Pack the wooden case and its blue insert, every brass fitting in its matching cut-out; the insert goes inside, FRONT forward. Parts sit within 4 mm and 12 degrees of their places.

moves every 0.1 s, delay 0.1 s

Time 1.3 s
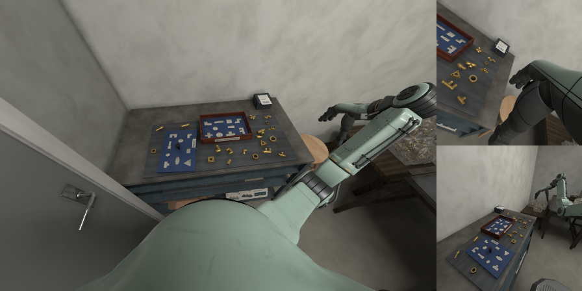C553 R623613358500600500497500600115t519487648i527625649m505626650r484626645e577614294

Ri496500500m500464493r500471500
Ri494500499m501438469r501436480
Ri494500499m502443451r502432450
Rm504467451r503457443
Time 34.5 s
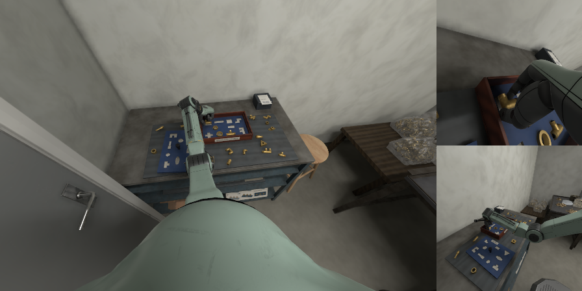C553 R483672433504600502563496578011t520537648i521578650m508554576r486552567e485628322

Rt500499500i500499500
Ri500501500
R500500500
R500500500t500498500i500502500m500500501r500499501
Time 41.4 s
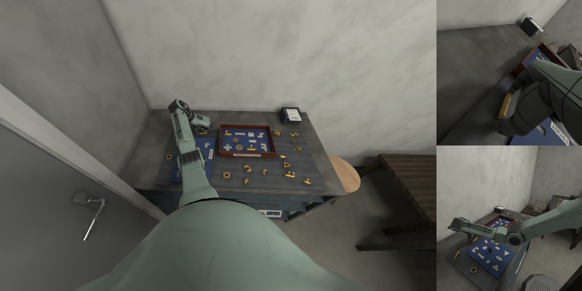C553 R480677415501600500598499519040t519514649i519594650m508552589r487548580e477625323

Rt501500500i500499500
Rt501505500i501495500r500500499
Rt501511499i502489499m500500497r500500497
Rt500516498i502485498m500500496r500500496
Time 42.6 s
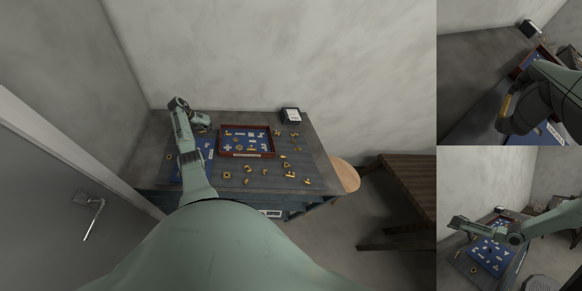C553 R481671414501600501598499520037t520515649i520592650m508552578r487549570e478624323

R522471498500503500500
R534474497499504500500
R543482497499505500500m500501499r500502499
R548490497500505500500
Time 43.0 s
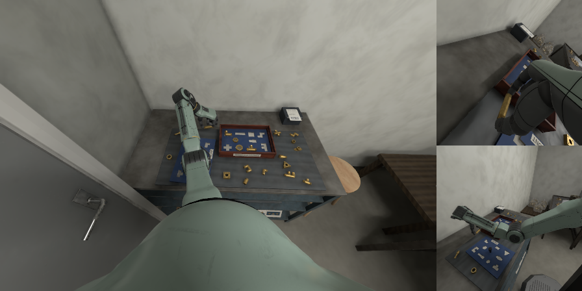C553 R494660414501600500599499514038t520515649i520592650m508553576r487551568e484625324

R549496497500505499500
R549499497500506499500
R549501497500506500500
R549502497500506500500
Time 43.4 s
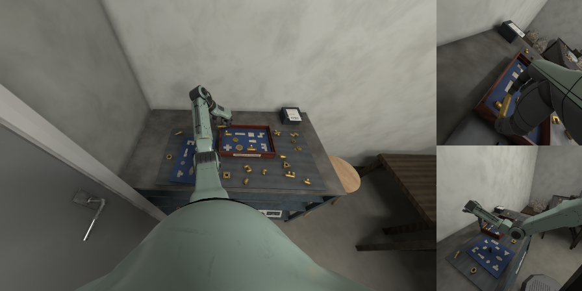C553 R516659412501600500600499505038t520515649i520592650m508554576r487552568e495627324

R549505497500505499500
R547509497500505499500
R536516497500505500500
R525521498500503500500
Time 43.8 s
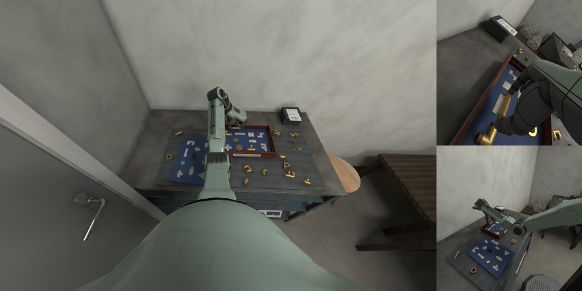C553 R537665411501600500600499497038t520515649i520592650m508554576r487552568e504628324

R513521499
R504516500
R500508499
hold
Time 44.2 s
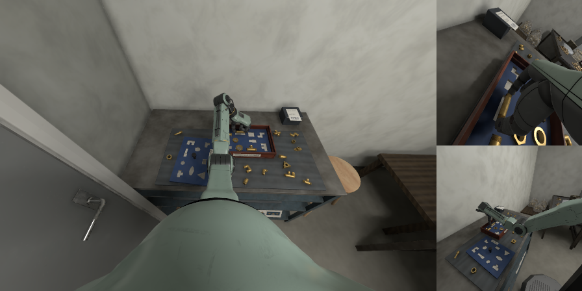C553 R540671411501600500600499497038t520515649i520592650m508554576r487552568e506629323

hold
hold
R500502501500501499500t500513499i501487499
R501505501t500505500i500495500
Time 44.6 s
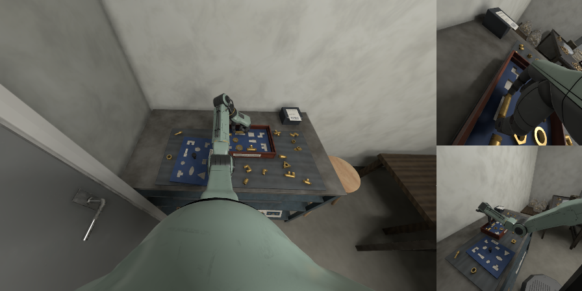C553 R540671411502600500600498496039t520515649i520592650m508554576r487552568e505629323

Rt500499500i500501500
hold
Rt500499500
Ri500501500
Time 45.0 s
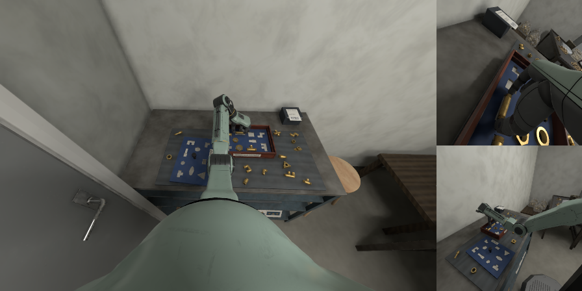C553 R540672411502600500600498496041t520513649i520594650m508554576r487552568e506629323

Rt500498500i500502500
Rt500495500i500508500m500499503r500499503
Rm500498508r500497507
R500498500t500498500m500499510r500497508
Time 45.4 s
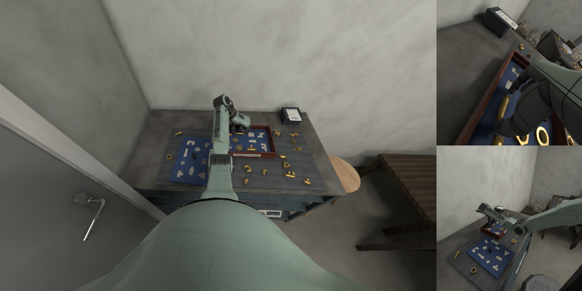C553 R540672411502600500600498496048t519510649i520600650m508553579r487550571e506629323

R500491500i500502500m500499508r500498507
R501482498m499500506r500499505
R508475490
R516473480500501500500r500500502
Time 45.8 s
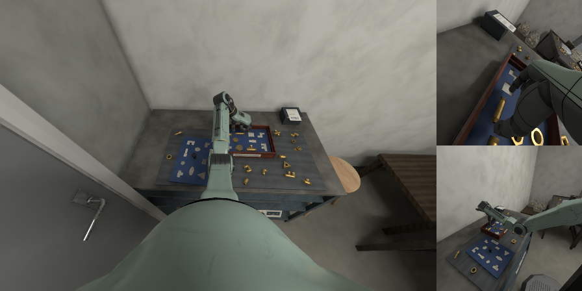C553 R541665409502600500600498496049t520509649i520602650m508552588r487548579e506630323

R525481469500502500500
R532491462499503500500
R534498459499502500500
R534500458500501500500m500500501
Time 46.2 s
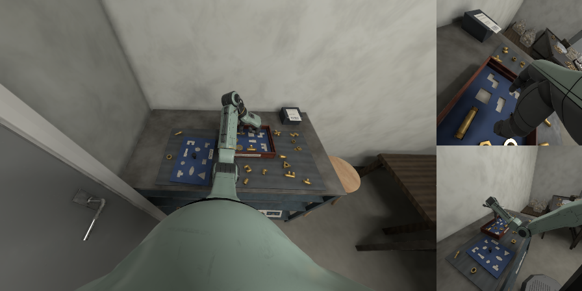C553 R554659394502600500600498493049t519509649i520602650m507552589r487548579e512638314

R534501458
R534501458500500499500
R534501458500501499500
R534501459500502499500
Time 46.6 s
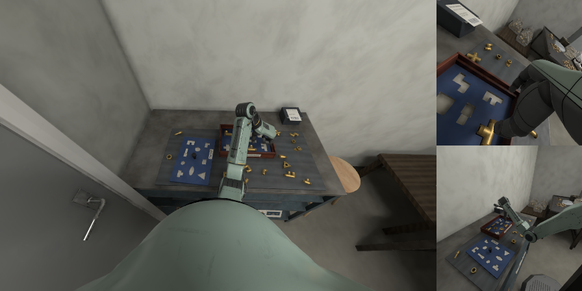C553 R569659375502600502600498492049t519509649i520602650m507552590r487548579e518648301

R534500459499503500500
R534500459499504500500
R534501459499504500500
R534502460499505501500
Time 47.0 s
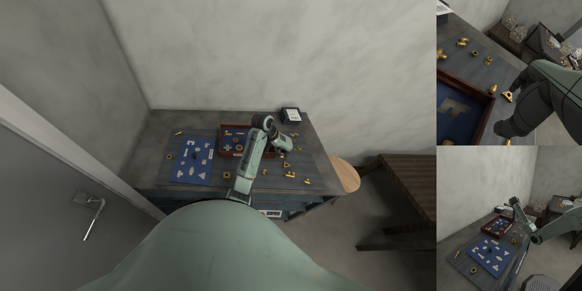C553 R584660357502600501599498488049t519509649i520602650m507552590r487548579e524652291

R534504460499506501500
R532508461499506501500
R524515470499504501500
R516519480
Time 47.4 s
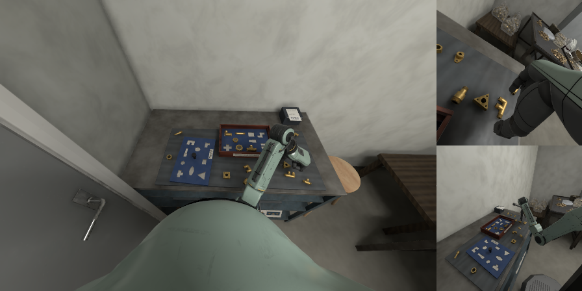C553 R598663341499600501598501480049t519509649i520602650m507552590r487548580e528655283

R508514490
hold
hold
hold
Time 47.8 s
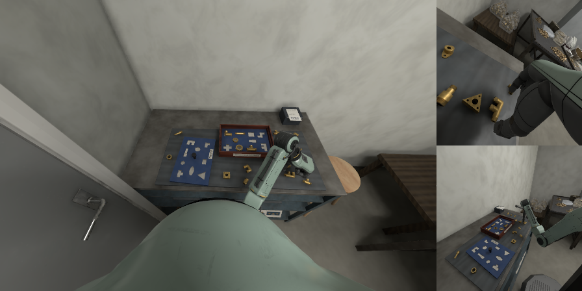C553 R600667338500600500598500480049t519509649i520602650m507552590r487548580e528656281

hold
R500512500t500501500i500499500
R500524500500501500500t500505500i500495500
R501524500
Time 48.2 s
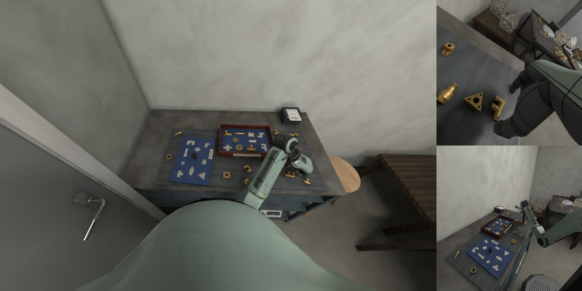C553 R600672338500600500598500479046t520511649i520601650m507552590r487548580e527657279

R500518500t500504500i500495500
R500512499t500504500i500495500
R500506500500500499500t500504500i500495500
R500503500t500504500i500495500
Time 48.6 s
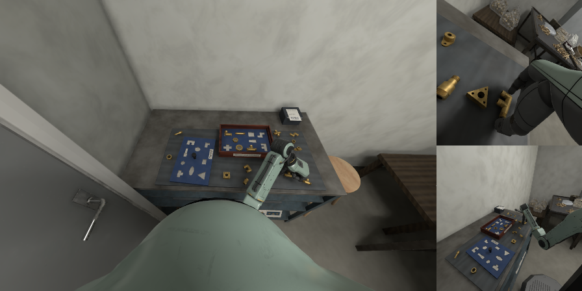C553 R600678338500600500598500479038t520516649i520594650m507552590r487548580e525658277

Rt500504500i500495500
Rt500504500i500495500
R500501500t500504500i500495500
Rt500505500i500499500
Rt500502499i500497499
Rt501507499i501492499m500501498r500500498
Rt501511498i502487498m501500496r500500496
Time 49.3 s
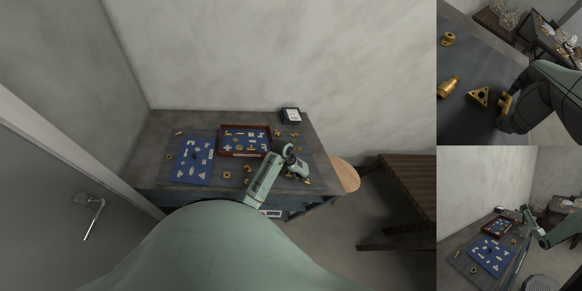C553 R600678338501600500598499479034t520519649i520591650m508552588r487548578e525658277

Rt501513498i502486498
Ri501486498m500500496r500500496
R499498500t500512499m500500496r500500497
R499495500m500500496r500500497
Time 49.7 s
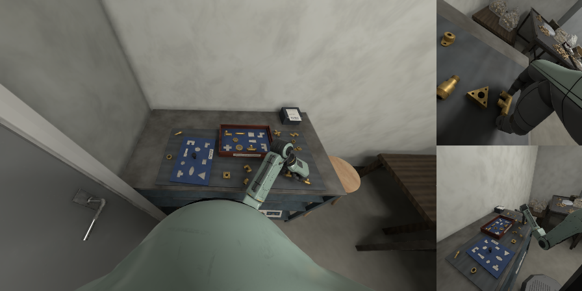C553 R600678338501600500598499479033t520520648i519590650m508552584r487548574e525658277

R500490501m500500496r500501497
R500484501500499500500
R498475505500494500500t501514498m500500496r500501497
R495471509500490500500
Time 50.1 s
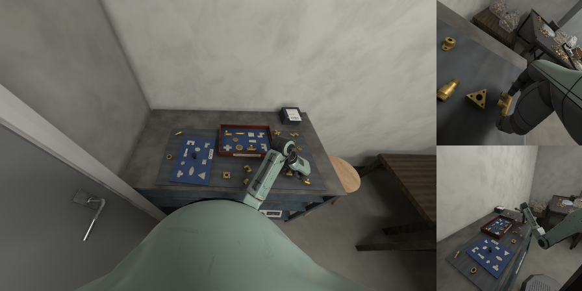C553 R599671339500600500598499483033t519519649i519590650m508552579r487549571e527657279

R493475513500486500500m500501497r500501497
R491482516500482501500
R491487517500481501500
R491491517500482500500i502487498m500501499r500502499
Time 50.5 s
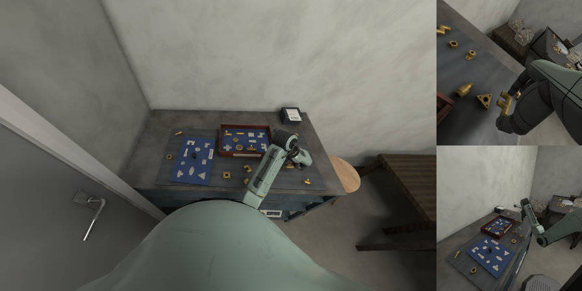C553 R596662346500600500600500508033t519519649i519590650m508553576r487550568e528656281

R491494517500482500500
R491495517501481500500
R491496517501481500500
R491498516500482500500
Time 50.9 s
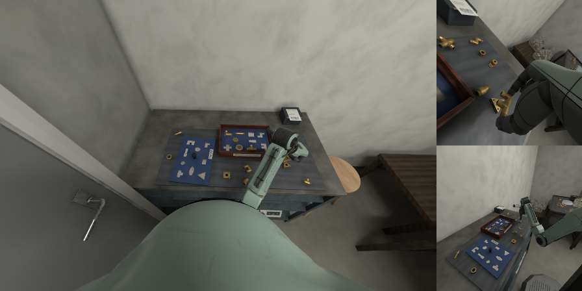C553 R592660353500600499593500536034t519519649i519590650m508554576r487552567e528656282

R491499516500482500500
R491499517501481501500
R491499517501481501500
R491499516501482500500
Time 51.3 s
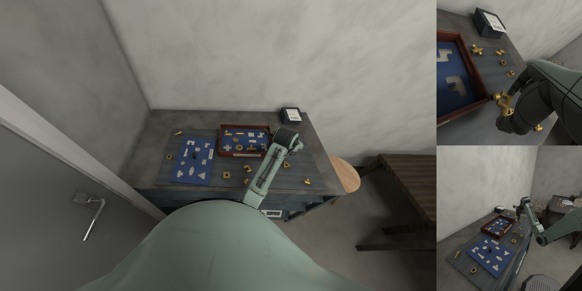C553 R588660361500600499579500561034t519519649i519590650m508554576r487552567e529655283

R491499517501482500500
R491500517500482500500
R491500516500481500500
R491499516501481501500
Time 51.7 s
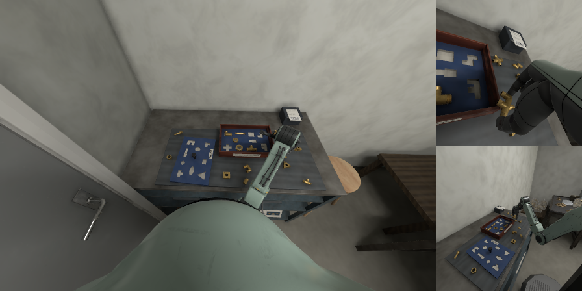C553 R584660368501600499559500581034t519519649i519590650m508554576r487552567e531654285

R491499517501482501500
R491500517501482500500
R491501517500481500500
R491501517500482501500
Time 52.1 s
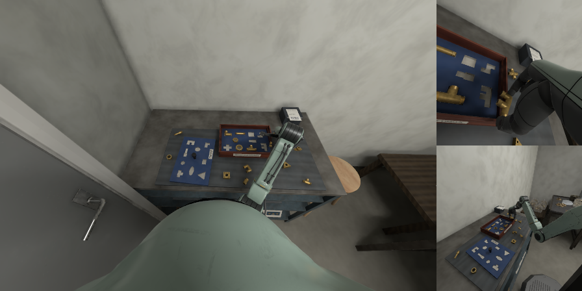C553 R580660376501600499533500594034t519519649i519590650m508554576r487552567e534651288

R491503516501482501500
R491506516501482500500
R492515513500485500500
R494523510500489501500
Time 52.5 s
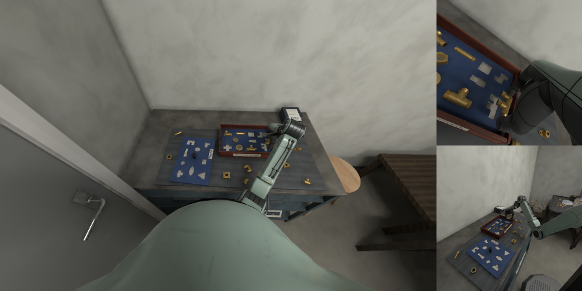C553 R576664383500600499507501600034t519519649i519590650m508554576r487552567e536649291

R497522505501494501500
R500516501501498500500
R500508500
hold
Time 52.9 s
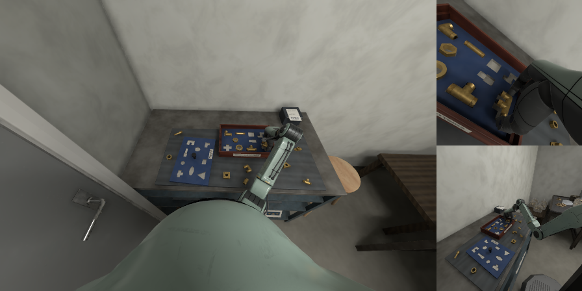C553 R575671384500600500502500600034t519519649i519590650m508554576r487552567e535650290

hold
hold
R500501499500501501500
R500502499500501503500
R500501499500501502500
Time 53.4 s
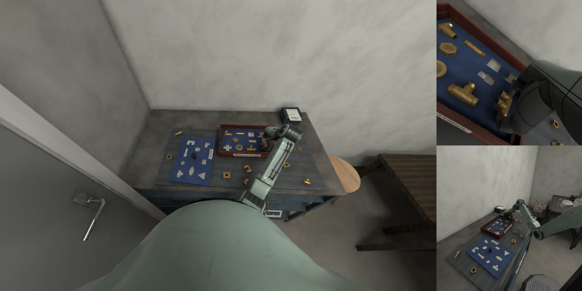C553 R575672384499600500502500600034t519519649i519590650m508554576r487552567e535650290

hold
hold
R500501500t500510499i501490499
Rt500503500i500497500
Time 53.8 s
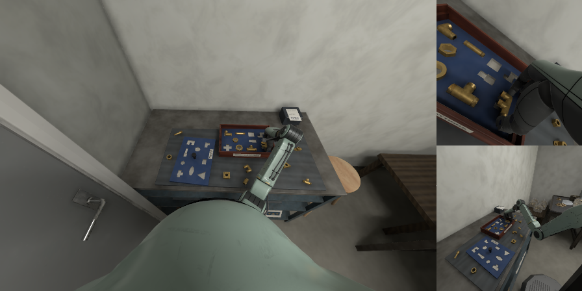C553 R575672384498600500503500600034t519519649i519590650m508554576r487552567e535650290

Rt500499500i500501500
hold
Rt500499500
Rt500498500i500503500m500499502r500499502
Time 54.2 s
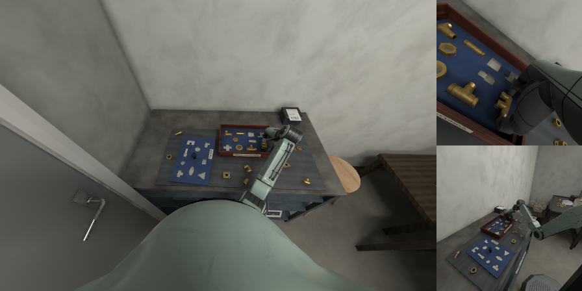C553 R575672384498600500503500600035t519518649i519591650m508554576r487552567e535650290

Rt500496500i500506500m500499507r500498506
R500498500t500498500i500505500
R500491500m500500507r500499506
R501484499m500500507r500499506
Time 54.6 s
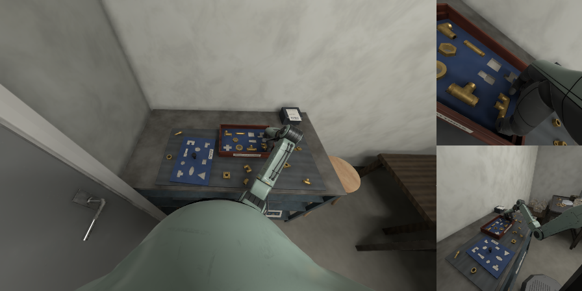C553 R575672384497600500503500600040t519515649i519596650m508553582r487550573e535649290

R506478496500501500500m500499506r500499506
R509476493500502500500r500499504
R507484495
Rm500500501
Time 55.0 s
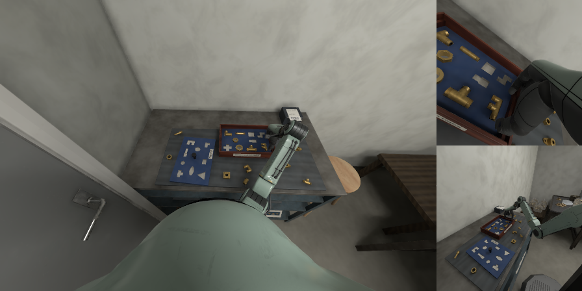C553 R578662382498600500505500600040t519515649i519596650m508552589r487549579e538648292

R500500500500500500500
hold
R501500499t500502500i500498500
R507497495500502500500t500505500i500495500
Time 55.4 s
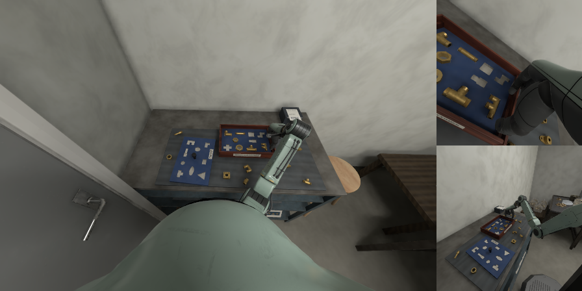C553 R578662382498600500505500600040t519515649i519596650m508552590r487549579e538648291

R515494489501503499500t500509500i500491500
R523495482501505499500t500510500i500495500
R529499478501506499500t500504500i500495500
R532504477501506499500t500503500i500496500
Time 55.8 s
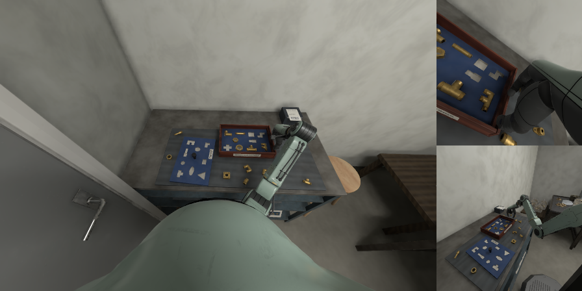C553 R586660376499600502511498599027t519525649i519589650m508552590r487549579e541648288

R529509478501506499500t501500500i500498500
R520515485501504499500t501505499i501494499m500500498r500500499
R511518492501502499500t500502500i500498500m500501500r500500501
R504512497500501499500t500503500i500496500r500499500
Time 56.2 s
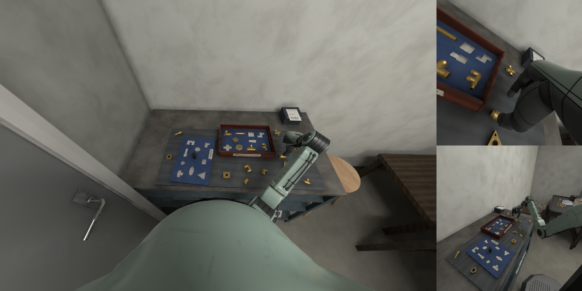C553 R597665369500600504518496598021t520528648i520584650m508552588r487549579e542650283

Rt499499500i499501500m500500501r500500501
Ri500501500
hold
R500502500t500501500i500499500
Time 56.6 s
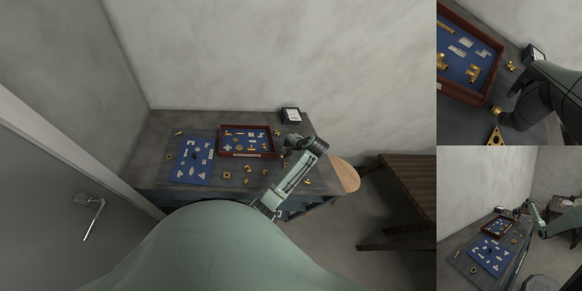C553 R597667368501600504519496598022t519527648i520584650m508552589r487548580e542651282

R500511500t500504500i500496500
R499519500
R499519499t500504500i500496500
R500515499t500503500i500495500
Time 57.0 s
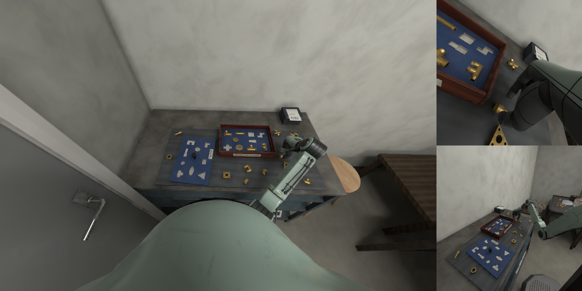C553 R597673368501600503518496598017t519531648i520581650m508552589r487549580e540652280

R500510500t500503500
R500506500t500503500i501495500
Rt500503500i501495500
Rt500503500i501495500
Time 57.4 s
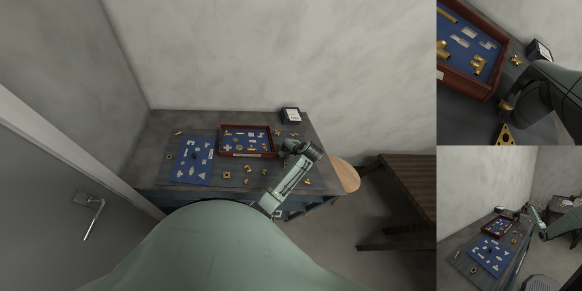C553 R597677368501600503519496598011t520534648i521576650m508552589r487549580e539653280

R500500500t500503500i500495500
Rt500501500i500498500
Rt501507498i501493497m500500498r500500498
Rt501513496i502488495m500500496r500500496
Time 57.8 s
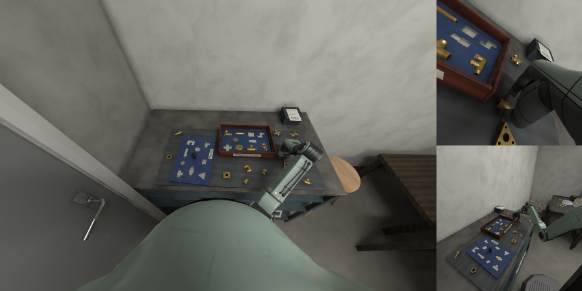C553 R597677368501600504519496598008t520535649i521573651m508552589r487549580e539653280

Rt501515496i502486495
Rm500500496r500500496
Rm500500496r500500497
Rm500500496r500500497
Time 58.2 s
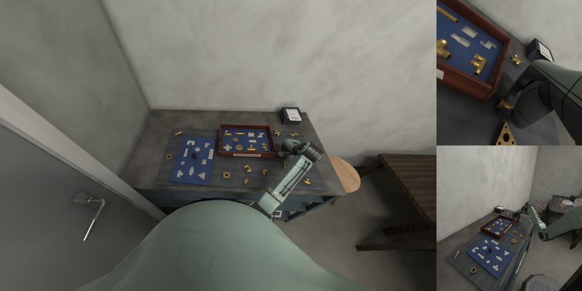C553 R597677368501600504519496598006t520537648i521572649m508552584r487549575e539653280

R500498500m500500496r500500497
R500495500
R500490499500501500500m500500496r500501497
R499487497500503500500
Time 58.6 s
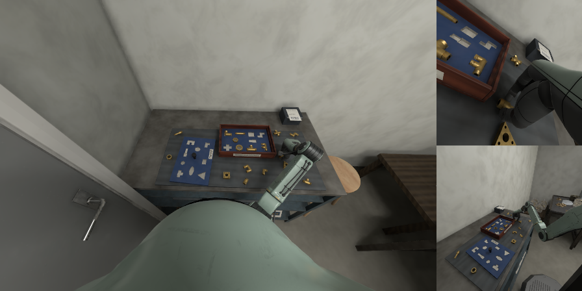C553 R597676368501600503519496598006t520537648i521572649m508553580r487549572e539653280

R499486492500509500500m500501497r500501497
R500487487500514500500
R499490485500517500500r500501498
R499493484500518500500
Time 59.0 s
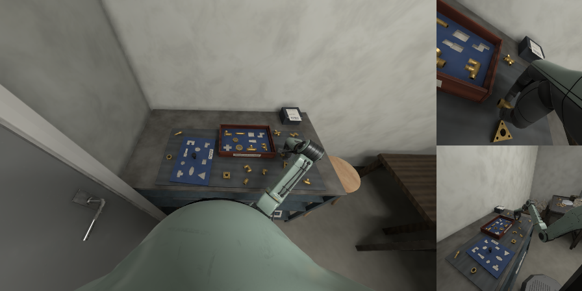C553 R597670364501600504534496594007t520537648i521572649m508554576r487550568e536655278

R499496484500518500500
R500497484499517500500
R500498484499517500500
R499499484500517500500
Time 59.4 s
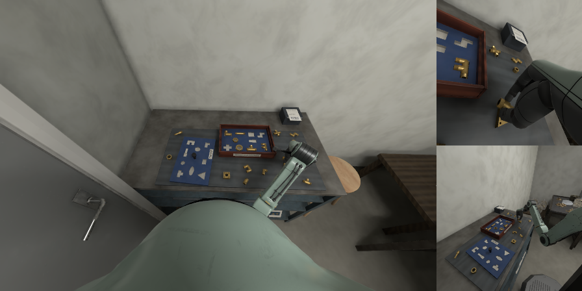C553 R597668356502600503558496581007t519537648i521572649m508554576r487551568e531658274

R499500484500518500500
R499499484499518500500
R499500484499517500500
R500500484499517500500
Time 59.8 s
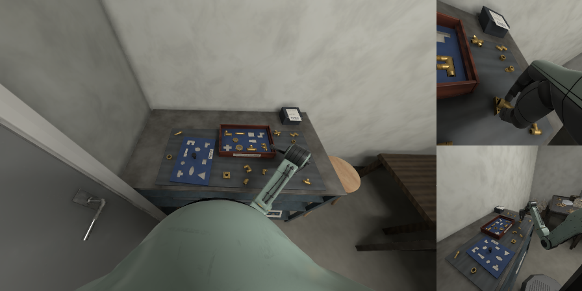C553 R597668349503600503578496562007t519537648i521572649m508554576r487551568e527660271

R500501484499518500500
R499502484500518500500
R499502485500517500500
R499503484499517500500
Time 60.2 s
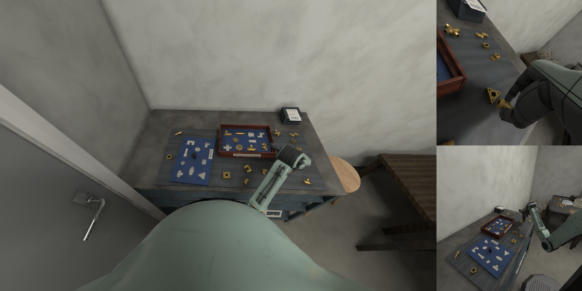C553 R597668342503600502592496539007t519537648i521572649m508554576r487551568e523661270

R500506484499518500500
R500508485499517500500
R499511488499513500500
R499513492500508500500
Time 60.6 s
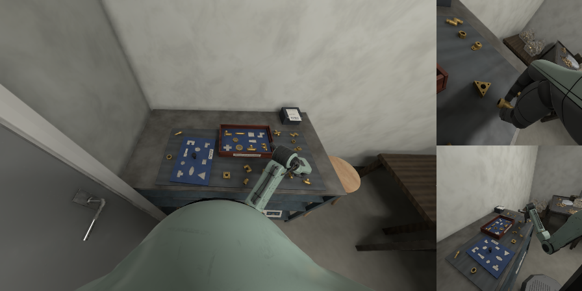C553 R597671335504600501599496514007t519537648i521572649m508554576r487551568e521662268

R500511496500504500500
R500508499
hold
hold
